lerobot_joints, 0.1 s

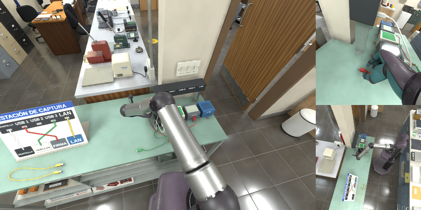R joints -35 77 24 61 103 -73 -12, 582 343 884, 40 7 -91, 29 -95 6, 12, tips 15 28 124, 16 65 126, 6 44 74, -10 40 66, -22 39 59. Torso joints 804. Base. Camera 19 169 1685, 63 10 -77, 16 -99 0
{"j1.pos": -35.3, "j2.pos": 76.9, "j3.pos": 23.9, "j4.pos": 61.4, "j5.pos": 103.0, "j6.pos": -73.4, "j7.pos": -12.0, "grip.pos": 12, "thumb_x.pos": 15.2, "thumb_y.pos": 27.6, "thumb_z.pos": 124.3, "index_x.pos": 15.5, "index_y.pos": 65.0, "index_z.pos": 125.6, "middle_x.pos": 6.2, "middle_y.pos": 43.8, "middle_z.pos": 74.1, "ring_x.pos": -10.0, "ring_y.pos": 40.2, "ring_z.pos": 65.9, "little_x.pos": -21.7, "little_y.pos": 39.2, "little_z.pos": 59.4, "t1.pos": 804.0, "forward.pos": 0.0, "left.pos": 0.0, "turn_left.pos": 0.0}

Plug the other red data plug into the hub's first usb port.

{"j1.pos": -35.7, "j2.pos": 79.5, "j3.pos": 23.5, "j4.pos": 59.0, "j5.pos": 102.5, "j6.pos": -72.9, "j7.pos": -11.5, "grip.pos": 12, "thumb_x.pos": 15.4, "thumb_y.pos": 27.6, "thumb_z.pos": 124.3, "index_x.pos": 15.4, "index_y.pos": 65.4, "index_z.pos": 125.7, "middle_x.pos": 5.8, "middle_y.pos": 43.1, "middle_z.pos": 73.6, "ring_x.pos": -10.0, "ring_y.pos": 40.1, "ring_z.pos": 65.5, "little_x.pos": -21.5, "little_y.pos": 39.2, "little_z.pos": 59.4, "t1.pos": 804.1, "forward.pos": 0.0, "left.pos": 0.0, "turn_left.pos": 0.0}
